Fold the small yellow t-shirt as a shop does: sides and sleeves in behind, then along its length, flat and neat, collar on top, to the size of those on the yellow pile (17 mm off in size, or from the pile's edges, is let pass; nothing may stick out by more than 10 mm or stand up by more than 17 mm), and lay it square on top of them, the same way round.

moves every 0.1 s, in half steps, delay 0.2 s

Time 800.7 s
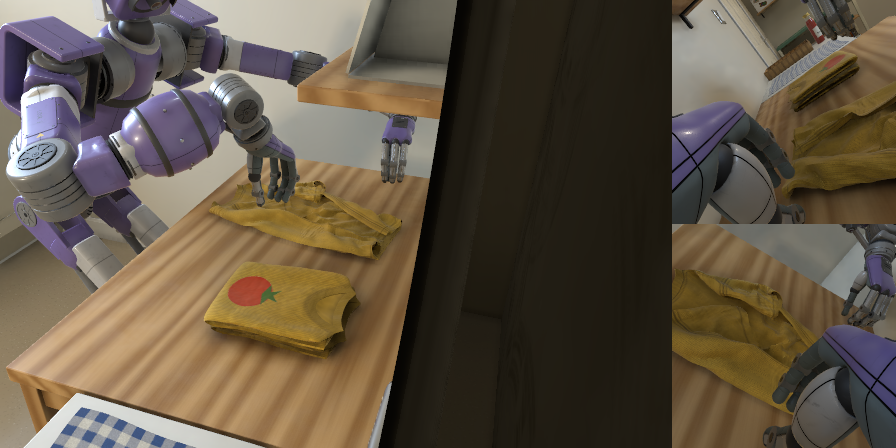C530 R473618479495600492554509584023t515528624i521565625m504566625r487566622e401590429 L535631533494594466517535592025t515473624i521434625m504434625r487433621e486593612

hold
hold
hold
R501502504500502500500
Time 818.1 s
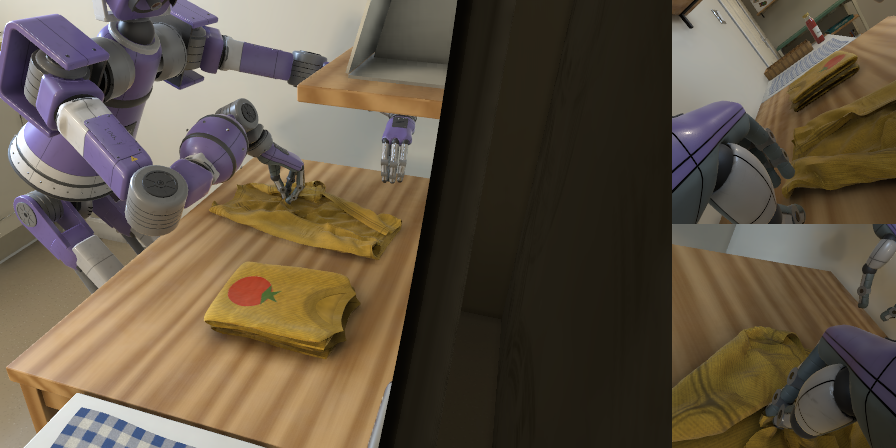C530 R477645535500600500596500529000t513546623i522548625m501551626r487547621e429612458 L535631533494594466517535592025t515473624i521434625m504434625r487433621e486593612

R508500504498500507500t502481501i500517500m500510498r500520501e514486506
R508498504498500507500t502476501i499519500m500514498r501513500e515486508
R509498501498500507500t501483501i498513500m501509499
R506498500498500507500t500494500i499504500m500505500r500501499
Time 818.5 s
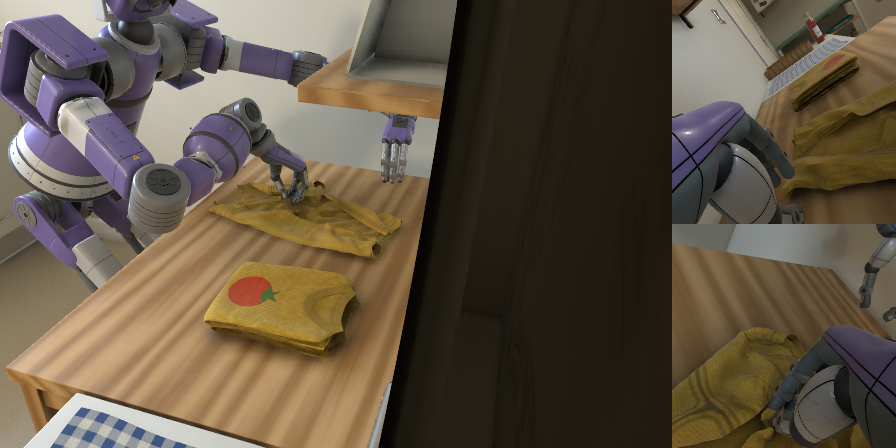C530 R479645536497600499596503529011t515535624i522560625m504561625r487565622e431610459 L535631533494594466517534592025t515473624i521434625m504434625r487433621e486593612

R504498501498500507500t500500501
R503496501t500504500i500501500m500501500r500499500
R503494501501498502500t500508499i500499500m501500500r500497500
R500488500500496500500t501511498i500496499m500498500
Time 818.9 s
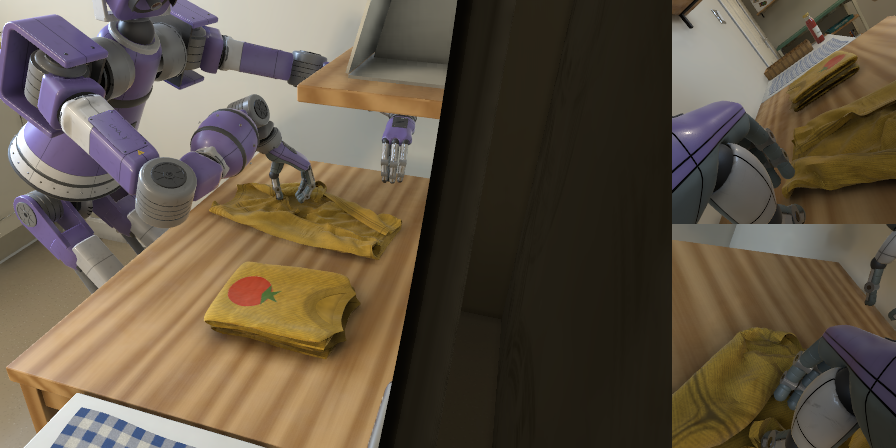C530 R480645536492600498595508529029t515525624i521568625m504568625r487567622e433609460 L535631533494594466517534592025t515473624i521434625m504434625r487433621e486593612

R500482500499494498500t500499500i500498500m500499500r500501500
R500478500501492496500
R500478500501492496500
R499480498501492497500
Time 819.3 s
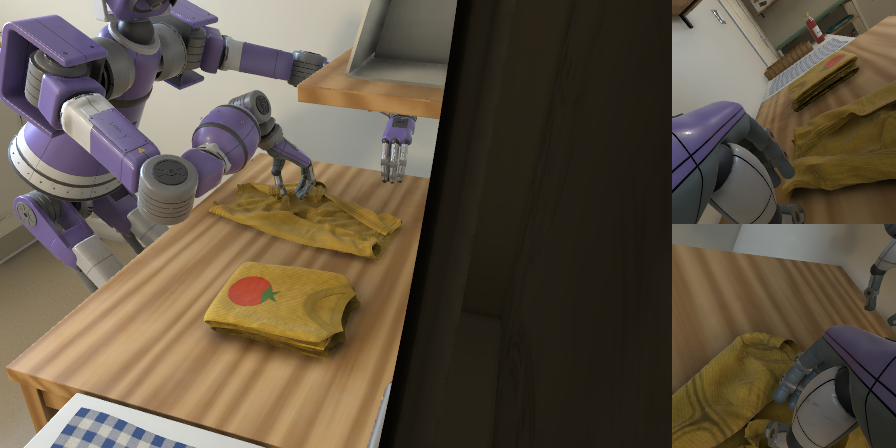C530 R480642536493600497594508532021t516531623i521566625m504567625r487566622e433607460 L535631533494594466517535592025t515473624i521434625m504434625r487433621e486593612

R499482498501490497500i500501500
R500484500501488497500
R502486499501486497500
R503486495502482499500
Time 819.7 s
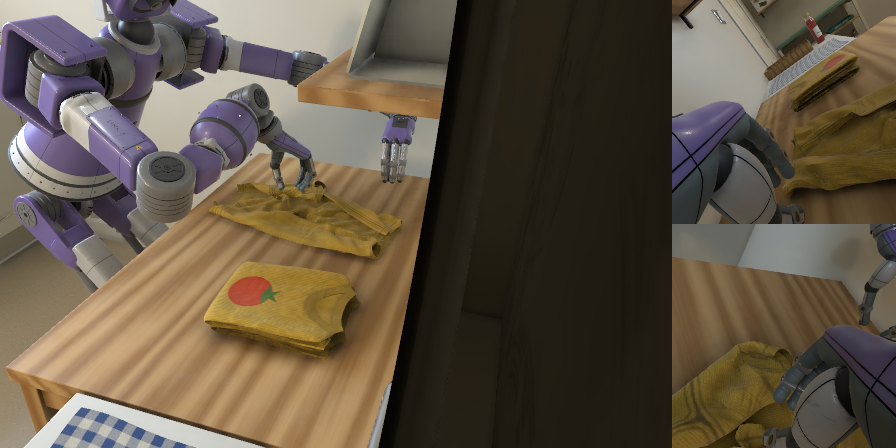C530 R480638536496600498592505539026t515527624i521567625m504568625r487568622e433605458 L535631533494594466517535592025t515473624i521434625m504434625r487433621e486593612

R506486492502478499500
R508488491501476497500
R507488489501472497500
R507488489502470499500
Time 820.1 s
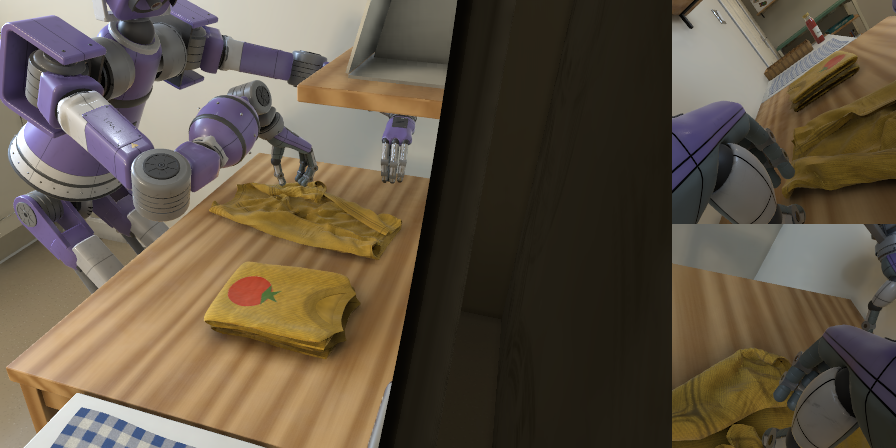C530 R481635535497600498585503552026t515527624i521568625m504568625r487568622e432603455 L535631533494594466517535592025t515473624i521434625m504434625r487433621e486593612

R509488489502468499500
R510488486501468497500e495480485
R510488486501468497500
R508490487502470499500
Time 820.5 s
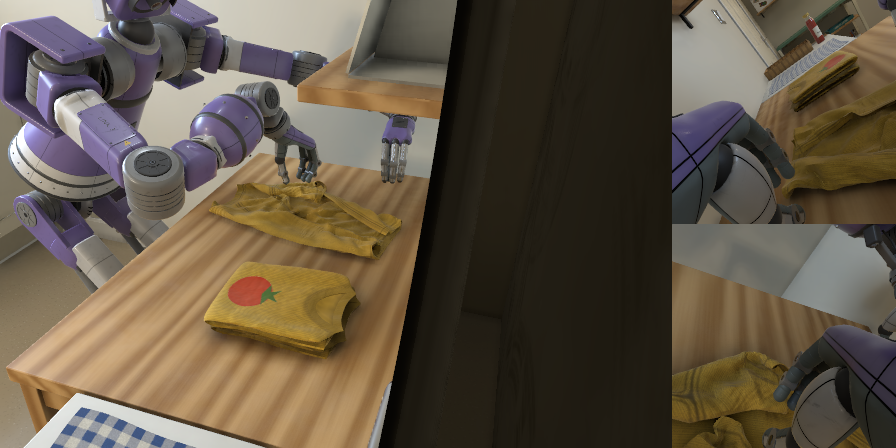C530 R483632533499600499571502571026t515527624i521568625m504568625r487568622e430599451 L535631533494594466517535592025t515473624i521434625m504434625r487433621e486593612

R508490487502470499500
R509492489500472500500
R509492489500474500500
R508494491500478500500
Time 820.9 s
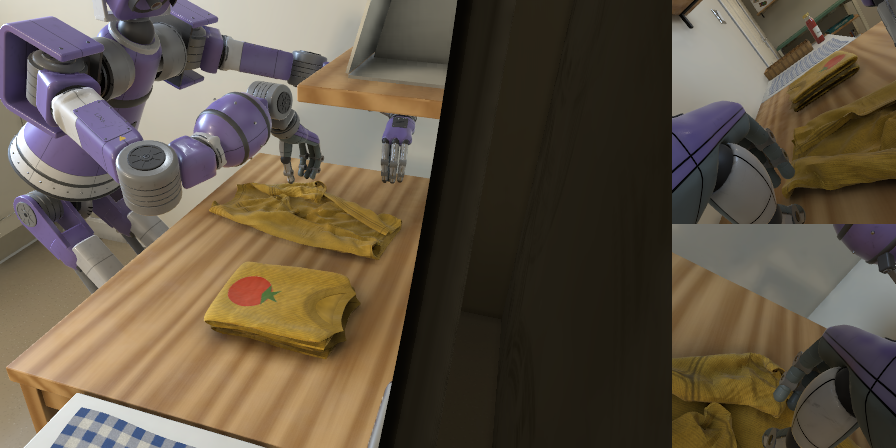C530 R485630530500600500553500585026t515527624i521568625m504568625r487568622e430597450 L535631533494594466517534592025t515473624i521434625m504434625r487433621e486593612

R506494492502482499500
R504496494500488500500
R503500497500492500500
R500500500
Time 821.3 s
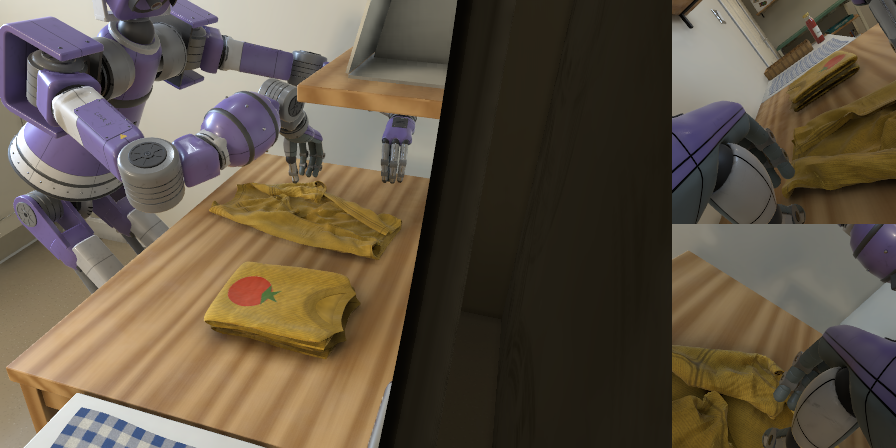C530 R486628528500600501539499592026t515527624i521568625m504568625r487568622e431597451 L535631533494594466517534592025t515473624i521434625m504434625r487433621e486593612

hold
hold
hold
Rt500503500i500496500m500496500r500497500 L499500496
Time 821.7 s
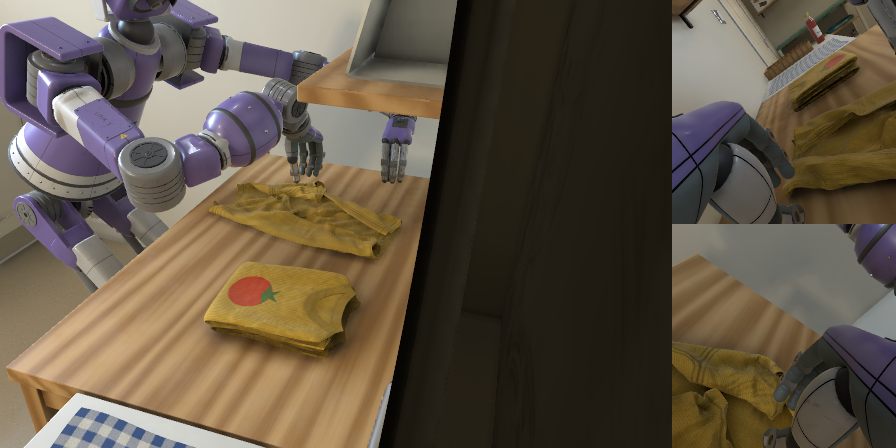C530 R486628528500600500537500593026t515527624i521568625m504568625r487568622e431597451 L535631533494594466518535592025t515473624i521434625m504434625r487433621e486593612

R501502504t501508499m500499500 L499502492500498500500
R502506508500498500500t500501500i500499500 L499504484
R503508510t500503499i500498499m500499500 L497506478498496501500
R504508511500496500500t501512497i500493498m500495499 L497508472498494501500
R503510516t500499500i500501500m500501500 L498508467498494501500
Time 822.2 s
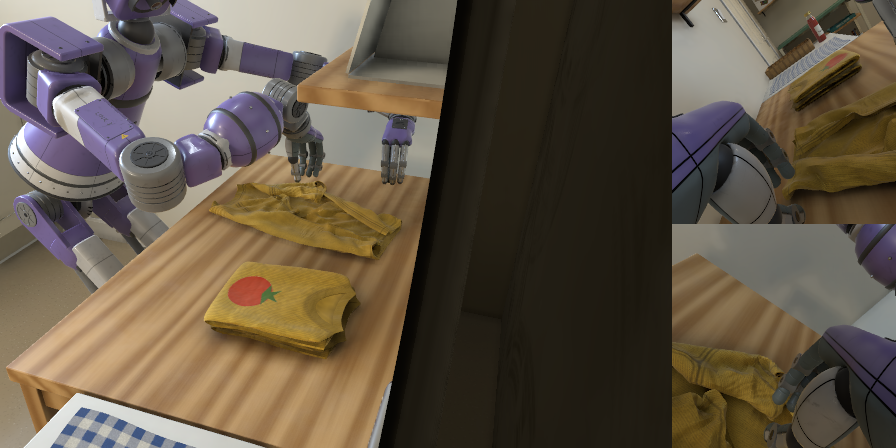C530 R487629529500600500536500593020t516531624i521565625m504566625r487565622e432597452 L535631530494594466517535592025t515473624i521434625m504434625r487433621e486593611

R504512518500496500500t500506499i500497500m500499500 L496510461498494501500
R504514520500496500500t499492502i500503501m500501501 L497512457498494501500
R505514522500496500500i500501501 L496512455497492499500
R505514522500496500500 L495512453496492499500
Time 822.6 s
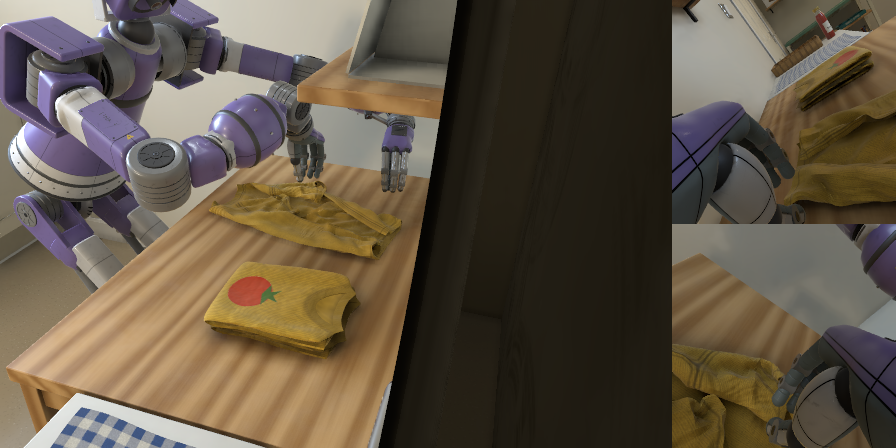C530 R487631532500600500533500594013t516535623i521562625m504565625r487565622e434598455 L535633523495593464512536593025t515473624i521434625m504434625r487433621e487595607

R505512522500496500500 L494512454496492501500
R505514522500494500500 L495512451498492501500e503504476
R506514519 L496510455497492499500e503500478
R505512517500496500500 L497510457497492499500
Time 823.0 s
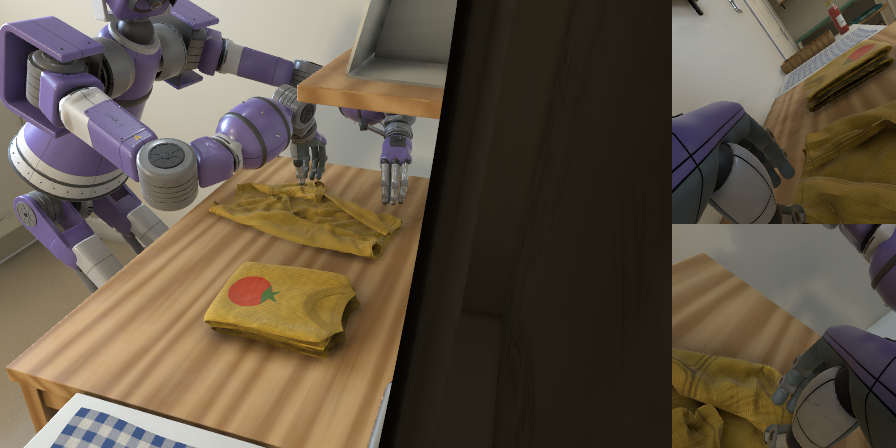C530 R488634537500600500530500595020t515530624i521564625m504564625r487565622e436600459 L534636512497592462506538592025t515473624i521434625m504434625r487433621e487597602

R504510518499496498500 L496510461497494499500
R504512518500496500500 L497510463498494501500
R502510514 L497508470498494501500
R502508512500498500500 L496508474498496501500
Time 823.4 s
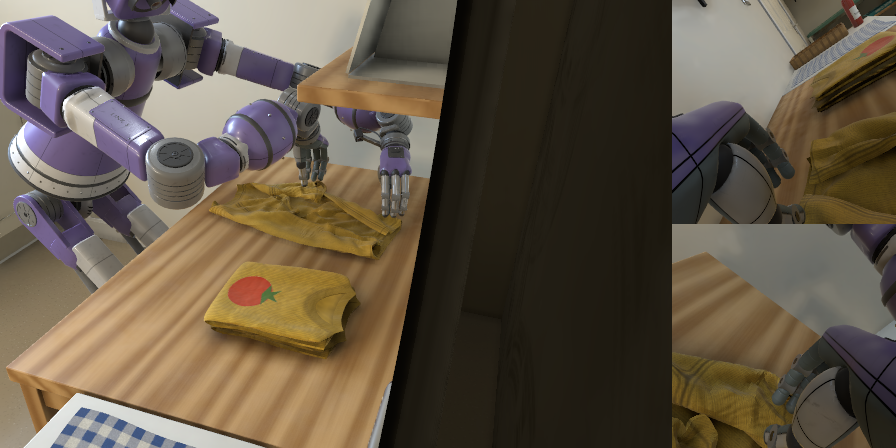C530 R489637541500600500527500596020t515530624i521564625m504564625r487565622e438601462 L533638503499592460502540592025t515473624i521434625m504434625r487433621e487599597

R502504508 L499504484497498499500
R502502506500498500500 L501502489
L501502496500498500500
hold
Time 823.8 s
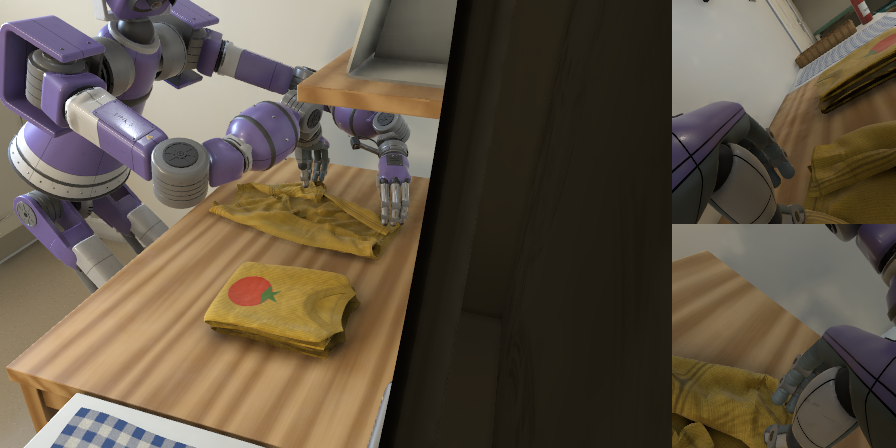C530 R490638543500600500526500597020t515530624i521564625m504564625r487565622e439601464 L533639498500591459499541591025t515473624i521434625m504434625r487433621e487600595

hold
hold
R500504500 L500502500
R500506500502500499500 L500504500
R500510500504500499500 L500508500
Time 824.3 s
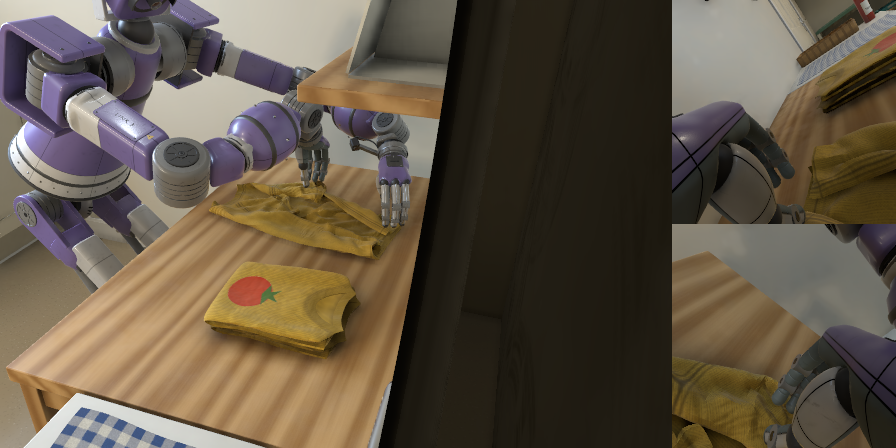C530 R490638543500600500525500597020t515530624i521564625m504564625r487565622e439602464 L533640498501591459499541591025t515473624i521434625m504434625r487433621e487600595

R500514500504500499500 L500512500
R500516500504500499500 L500514500
R500518500504500499500 L500514500
R500518500504500499500 L500514500
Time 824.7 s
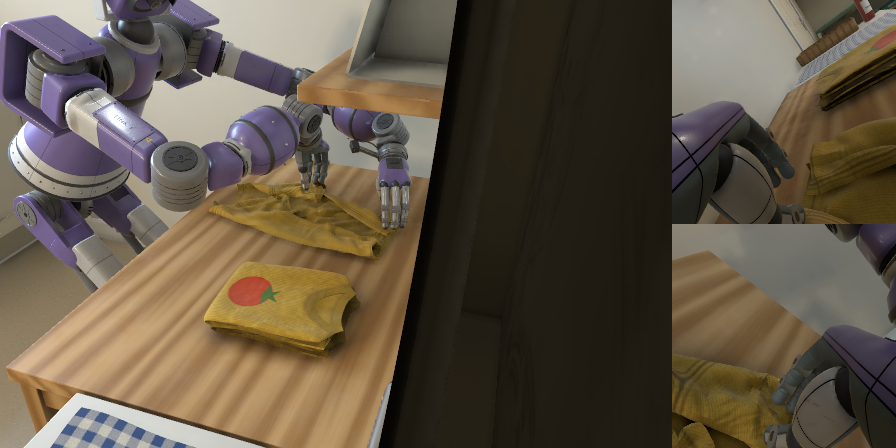C530 R490641543500600502525498597020t515530624i521564625m504564625r487565622e437604464 L533642498501591459499541591025t515473624i521434625m504434625r487433621e487601594

R502514499504500499500 L500512500
R502512499 L500510500
R500508500502500499500 L500506500
hold
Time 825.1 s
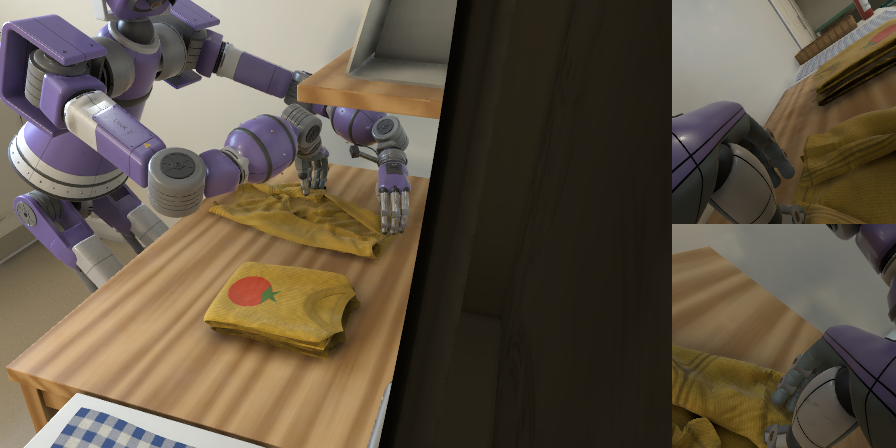C530 R490644544501600505525495597020t515530624i521564625m504564625r487565622e436606464 L533645498500591459499541591025t515473624i521434625m504434625r487433621e486602593

Lt500499501
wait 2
R500502500t500502500i500497500m500497500r500497500
Rt500505500i500495500m500495500r500494500 Lt500501500
Ri500495500m500495500
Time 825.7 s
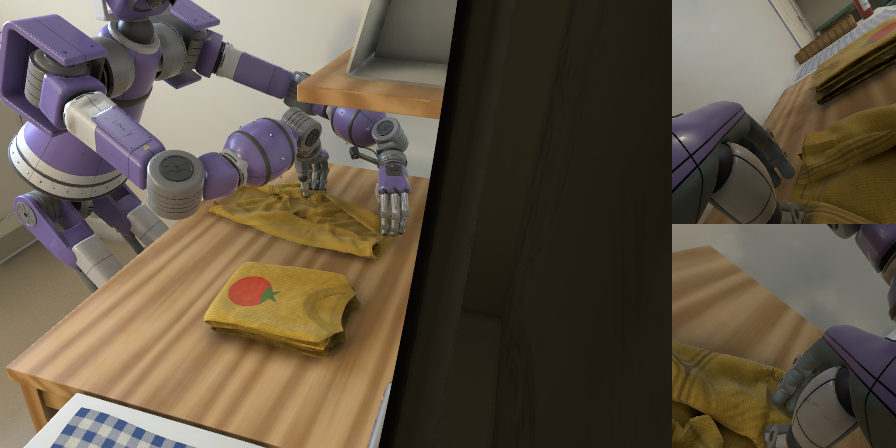C530 R490645544502600506525494597020t515530624i521564625m504564625r487565622e436607464 L533645498501591459499541591023t515472625i521434625m504434625r487433621e486602593

Rt500504500i500494500m500495500r500494500
Rt500504500i500494500m500495500r500494500 Lt500502500
Rt500504500i500494500m500495500r500494500
Rt500504500i500493500m500495500r500494500
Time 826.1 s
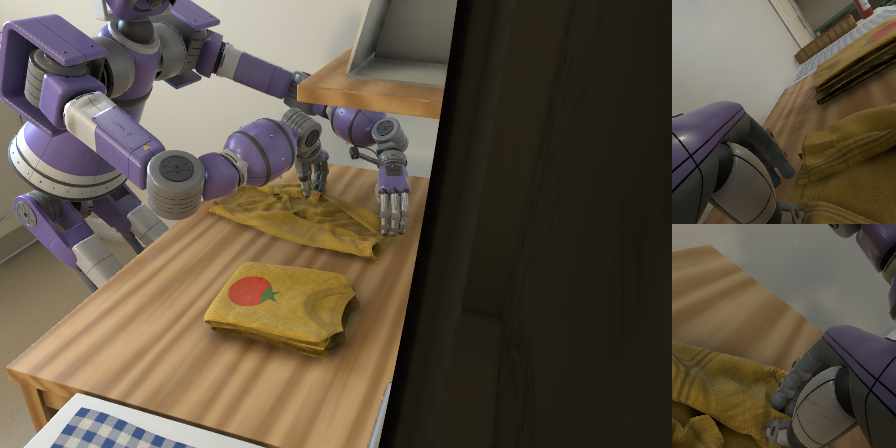C530 R490645544502600506525494597009t515534624i521558626m504558625r487558622e436607464 L533645498501591459499541591023t515472624i521434625m504434625r487433621e486602593

Rt500505500i500493499m500495500r500494500
Rt500505500i500493498m500494500r500494500
R500498500t500506499m500494499
Rt500508499m500494499e503492495
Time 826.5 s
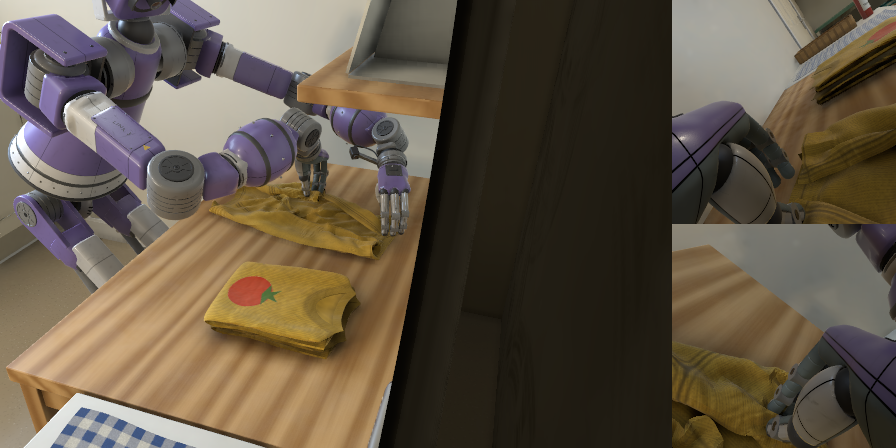C530 R490645544502600506525494597001t515537625i521552626m504553626r487550622e436607464 L533645498501591459499541591024t515472624i521434625m504434625r487433621e486602593

Rt501517494i499490496m500496497
Rt503530486i497482492m501493495 Lt500502500
Rt506541478i496475488m501489493 Lt500502501
hold
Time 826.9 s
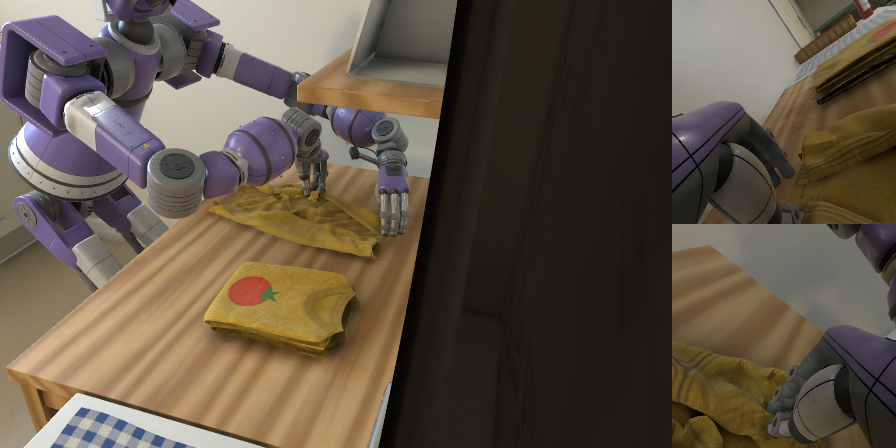C530 R490645544502600506525494597000t515539625i522551626m504549625r487547622e436606463 L533645498500591459499541591024t515472624i521434625m504434625r487433621e486603594

Rt505538479i495477488 Lt500502501
hold
Lt500503500
hold
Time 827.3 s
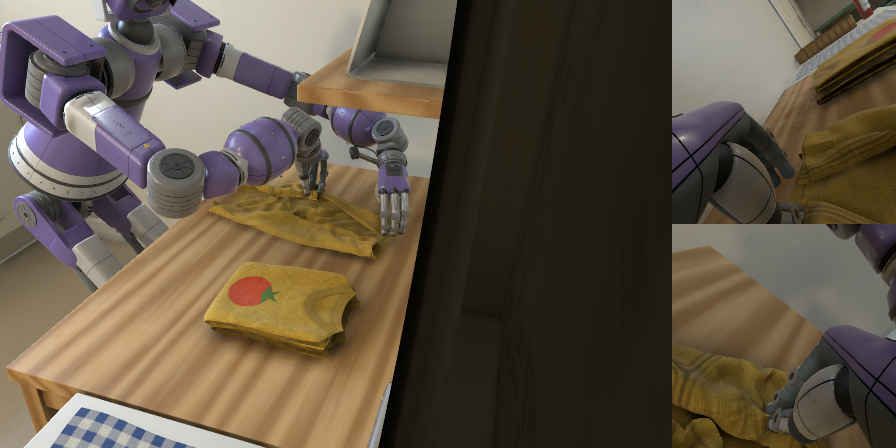C530 R490645544502600506525494597000t516541625i522549625m508550626r487547622e436606463 L533645498501591459499541591024t515472624i521434625m504434625r487433621e486603594

hold
R500498500
R500496500
R500494500
R500492500
R501490502
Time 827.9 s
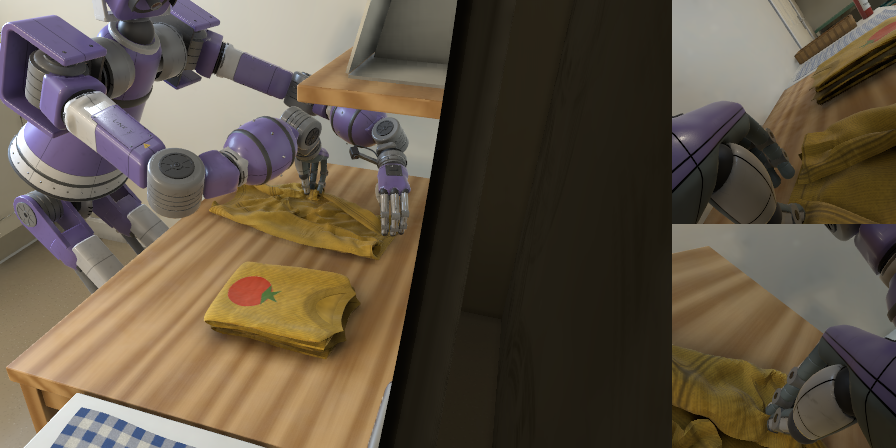C530 R490644544501600506525494597000t516541625i522549625m508550626r487547622e436606463 L533645498501591459499541591024t515473624i521434625m504434625r487433621e486603593

R501488502
R499486503
R498486501
R498486501 Lt501503501
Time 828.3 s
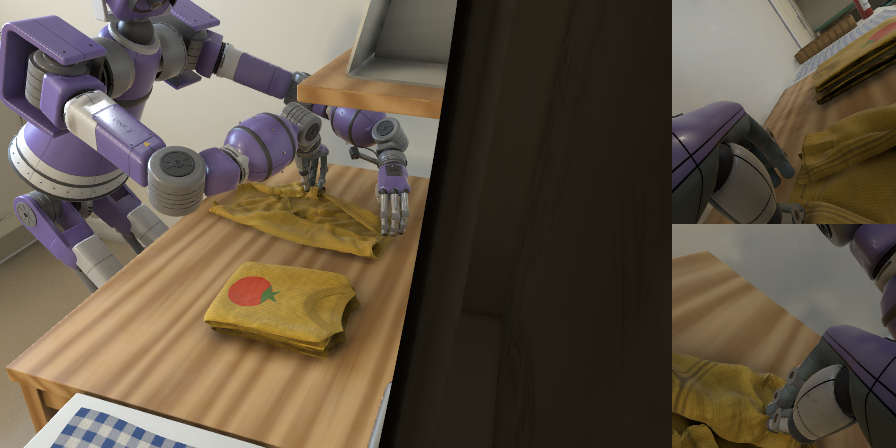C530 R490642544501600506525494597000t516541625i522549625m508550626r487547622e437605463 L533645498501591459499541591024t515473624i521434625m504434625r487433621e486603593

R498484501500502500500
R496482501500504500500
R494480502500504500500
R492478502500504500500
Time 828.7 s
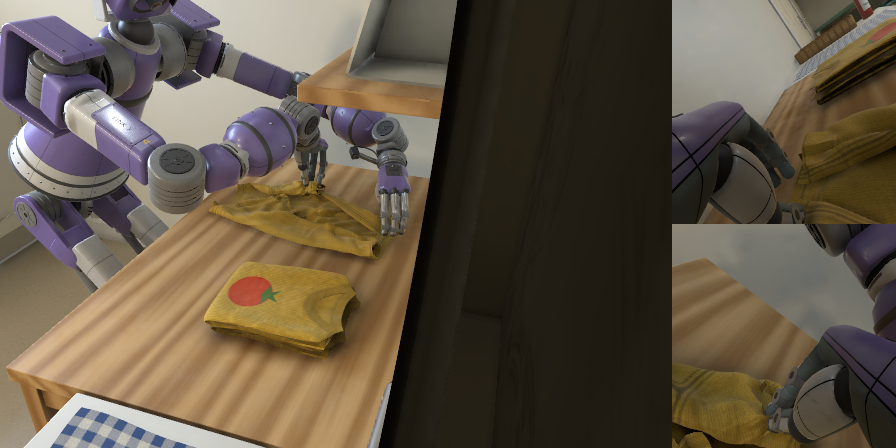C530 R489638544502600506527494596000t516541625i522549625m508550626r487547622e437603462 L533645498501591459499541591024t515473625i521434625m504434625r487433621e486603593

R492476502500506500500
R490476503500506500500
R490478503500508500500 Lt500503500
R492478502500508500500
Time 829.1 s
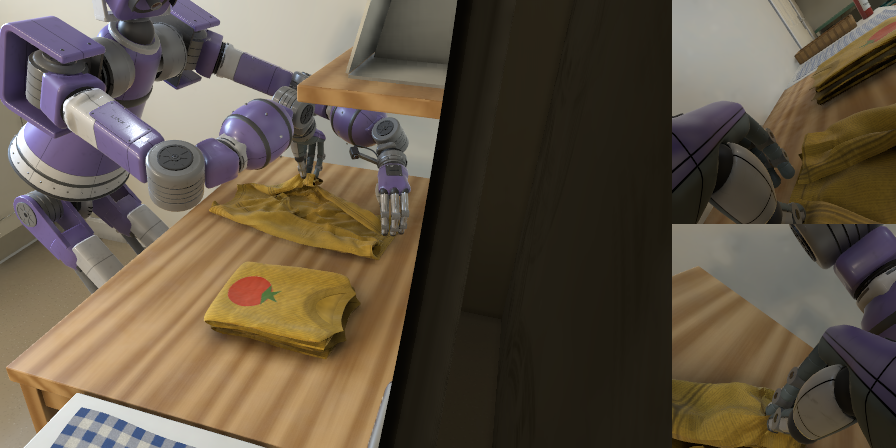C530 R487633545502600506530494595000t516541625i522549625m508550626r487547622e437601461 L533645498501591459499541591024t515473625i521434625m504434625r487433621e486603593

R492480502500506500500
R494482502500504500500
R494486502500504500500
R496490501 Lt500503501
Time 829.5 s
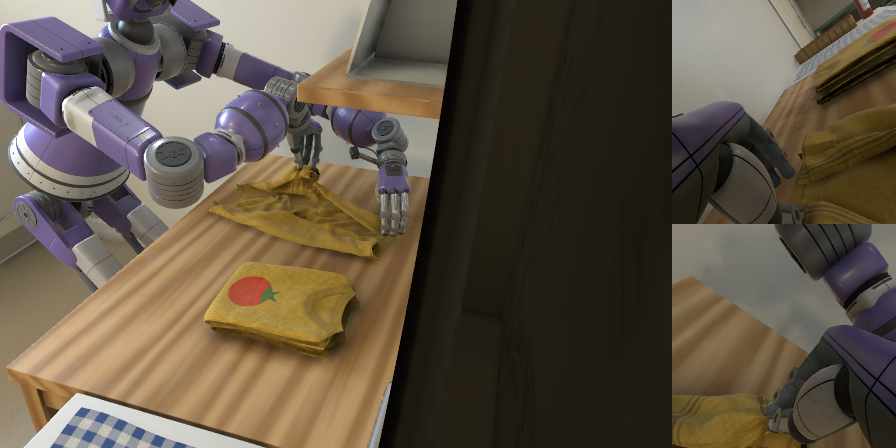C530 R486629545502600506535494594000t516541625i522549625m508550626r487547622e437599460 L533645498501591459499541591024t515473624i521434625m504434625r487433621e486603593

R498494501500502500500
hold
hold
hold
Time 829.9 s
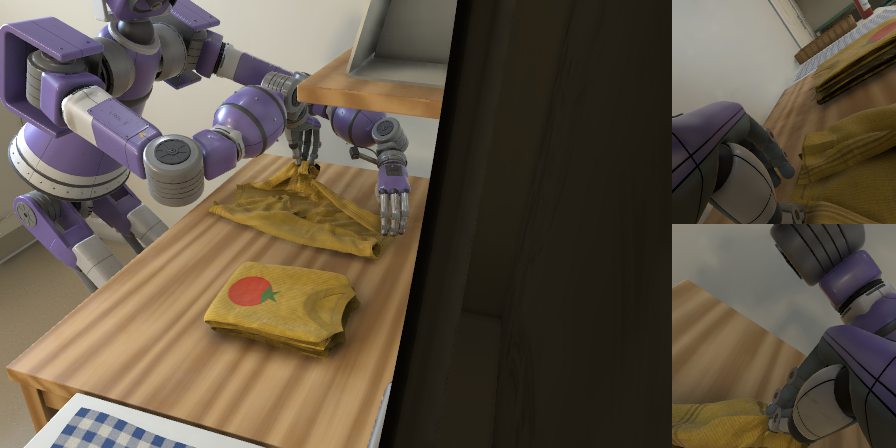C530 R485627546503600506536494593000t516541625i522549625m508550625r487547622e437599460 L533645498501591459499541591024t515473624i521434625m504434625r487433621e486603593

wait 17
Lt500503500
hold
hold
hold
hold
hold
hold
R498498501500502500500
R498496501 L502502499
R497494499500502500500
R495492497500504500500 L503502497t499503501
R495488497500506500500 L503502497
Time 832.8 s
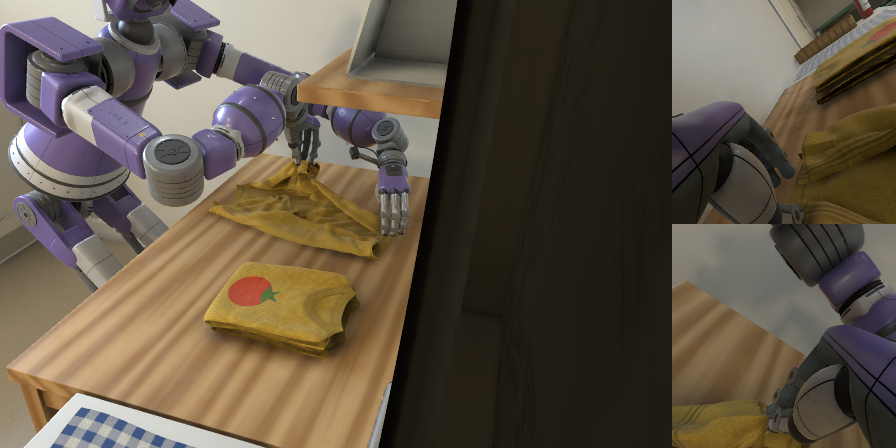C530 R485627546503600505537494593000t516541625i522549625m508550625r487547622e437598460 L533645498500591459499541591024t515473624i521434625m504434625r487433621e486603593

R495486497500506500500 L505502496
R493488498500506500500 L506502498
R491488497500506500500 L506502498
R490486495501506502500 L505502496
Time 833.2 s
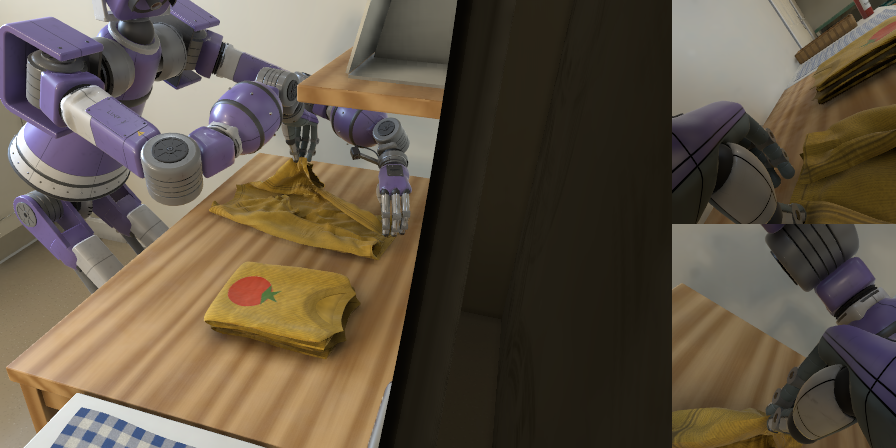C530 R483624545503600505541494591000t516541625i522549625m508550625r487547622e437597459 L534645497501591459499541591024t516473625i521434625m504434625r487433621e486602592

R490488495501508502500 L507502496
R490490495500508500500 L507502496
R490490495500508500500 L505502496
R490494495500506500500 L506502498t498502500
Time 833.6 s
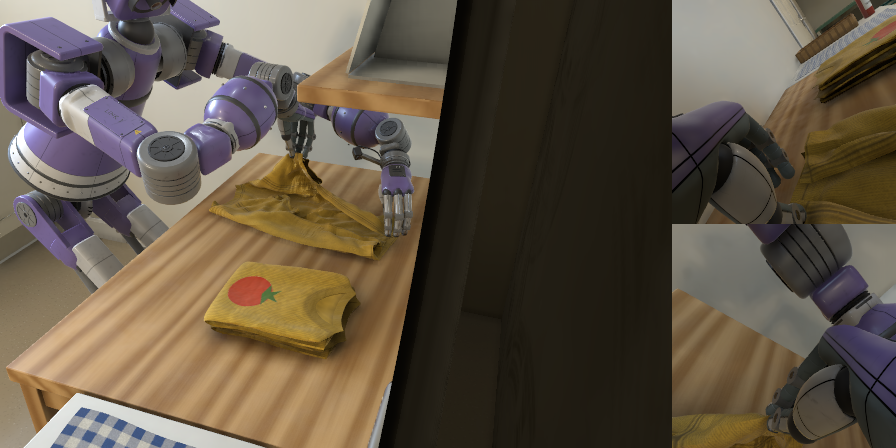C530 R481621544503600505546494589000t516541625i522549625m508550625r487547622e436596457 L535645497500591459499541591025t516473625i521434625m504434625r487433621e486602590

R492496494500506500500
R491498492500508500500e494490489 L503502497
R489500491500508500500e491494486
R486502490500508500500
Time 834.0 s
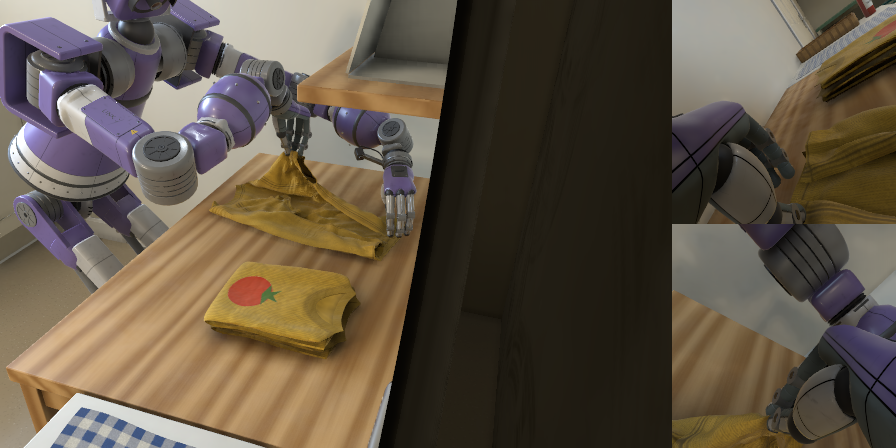C530 R479620543503600505550494586000t516541625i522549625m508550625r487547622e435595455 L536645497500591459499541591024t515473624i521434625m504434625r487433621e486602589

R485502486500510500500
R482500485502510499500
R482502483502510499500
R484502482500510500500
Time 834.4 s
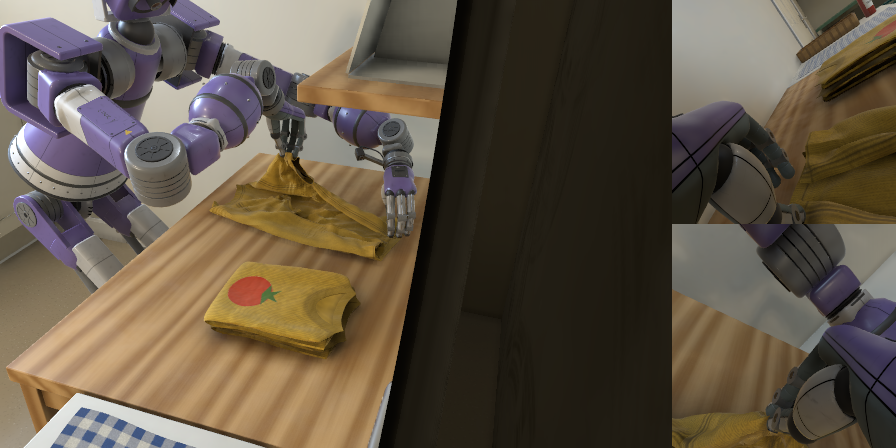C530 R476620540504600505556493583000t516541625i522549625m508550625r487547622e432595451 L536645496501591459499541591025t515473624i521434625m504434625r487433621e486602589

R484502482500510500500t504538479
R484502482500508500500
R486502483500508500500
R487500485502508499500
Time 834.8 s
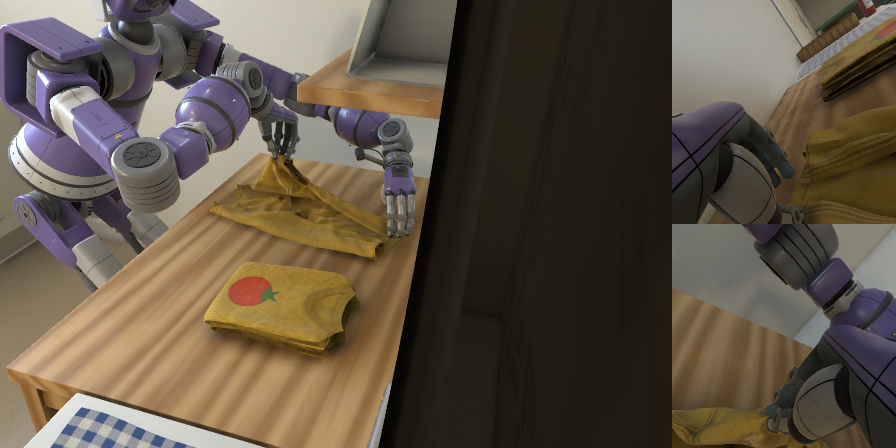C530 R472621536505600506562493578000t516541625i522549625m508550625r487547622e428596448 L536645496501591459499541591025t515473624i521434625m504434625r487433621e486602589

R489500487502506499500
R493502492500504500500 Lt499501500
R496502495
hold
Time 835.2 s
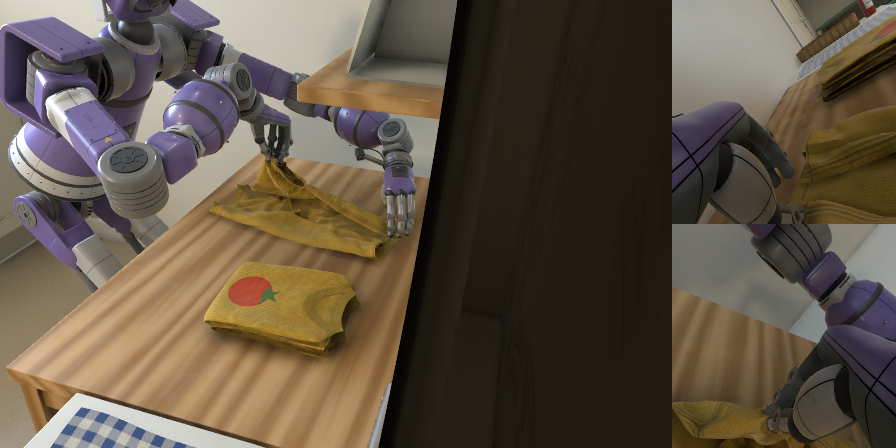C530 R469621533506600506566492575000t516541625i522549625m508550625r487547622e425597445 L536645496501591459499541591025t515473624i521434625m504434625r487433621e486602589

hold
Lt499501501
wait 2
R499502498500502500500
R496504495
R493506492501504502500 Lt499502500
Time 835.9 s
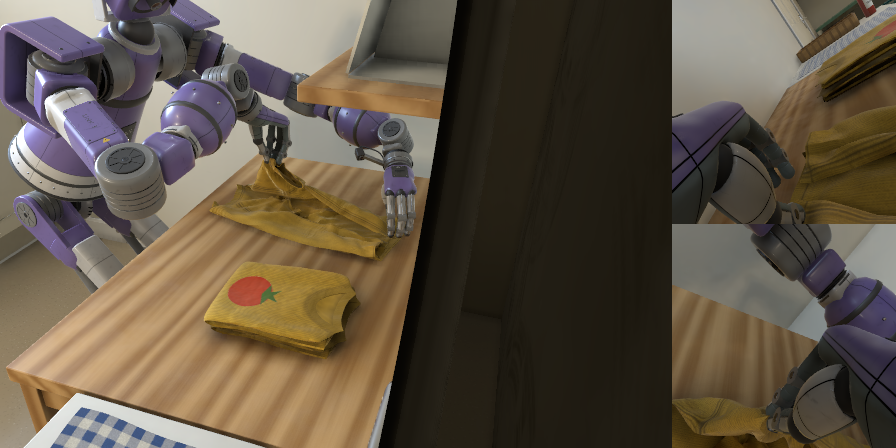C530 R469621533505600506566492575000t516541625i522549625m508550625r487547622e425597445 L536645496501591459499541591024t515472625i521434625m504434625r487433621e486602589

R493508490499506503500
R492510488498506501500
R489512485498508501500
R488512483499508503500
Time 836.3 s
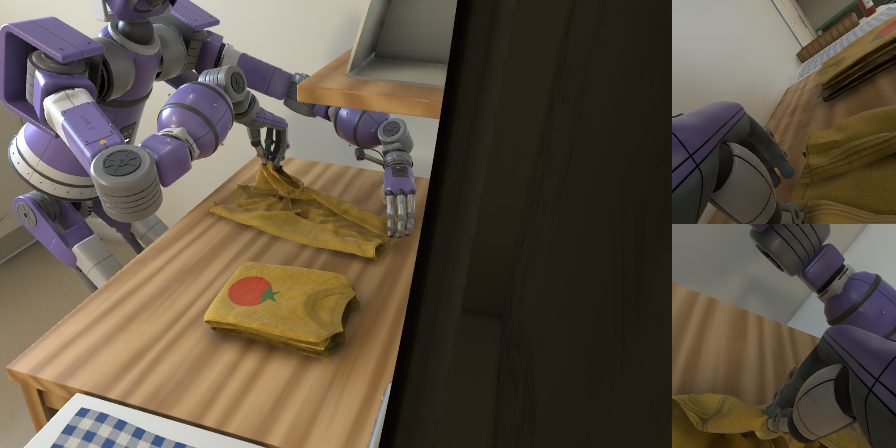C530 R467622531505600505569493572000t516541625i522549625m508550625r487547622e423598443 L536645496501591459499541591024t515473625i521434625m504434625r487433621e486602589

R486514483497508503500
R487516485497508503500
R489516485499508503500i496477488
R489514485499508503500 Lt500502500
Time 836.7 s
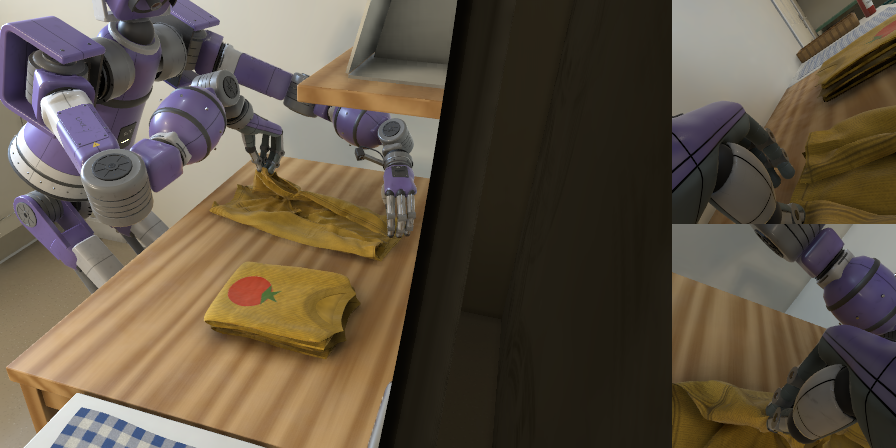C530 R465625528504600503573495568000t516541625i522549625m508550625r487547622e419599441 L536645496501591459499541591024t515473625i521434625m504434625r487433621e486602589

R489516487498508501500
R490516489498508501500
R492516488499508503500
R492518488499508503500
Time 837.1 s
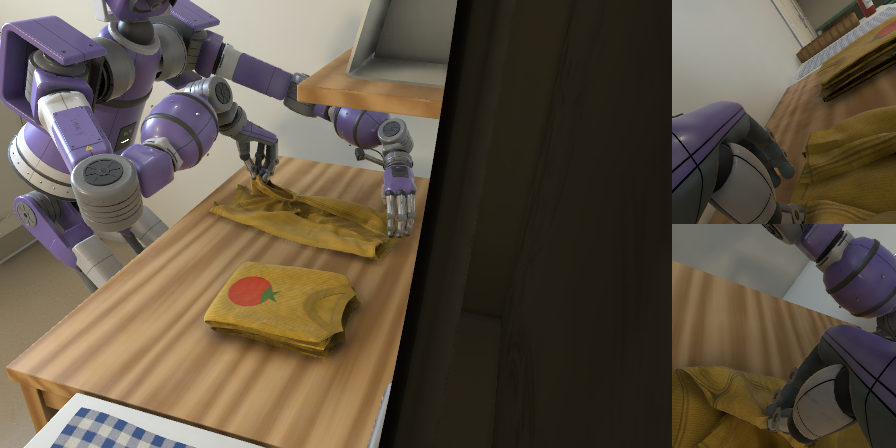C530 R462628525503600502577497564000t516541625i522549625m508550625r487547622e416600440 L536645496501591459499541591024t515473624i521434625m504434625r487433621e486602589

R491520490499508503500
R491520490499508503500
R493520490498508501500 Lt500501500
R493518490498508501500
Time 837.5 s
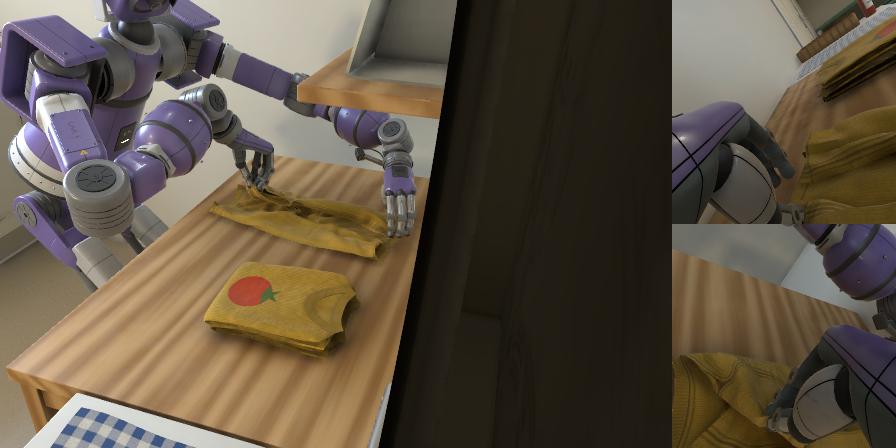C530 R460632522501600501580499559000t516541625i522549625m508549625r487547622e413602439 L536645496501591459499541591024t515473624i521434625m504434625r487433621e486602589

R493516492499506503500e490500495
R496512495501504502500
R499506496500504500500
R497504499
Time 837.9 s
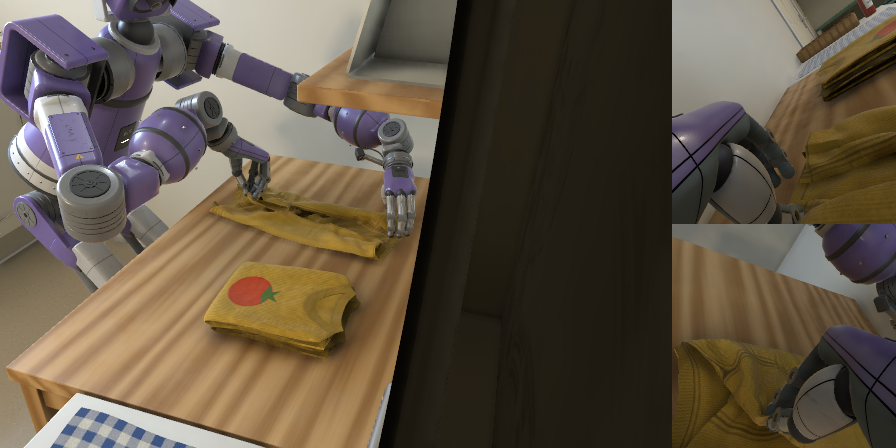C530 R459636520500600500583500555000t516541625i522549625m508549625r487547622e410603438 L536645496501591459499541591024t515473624i521434625m504434625r487433621e486602589

hold
hold
hold
hold
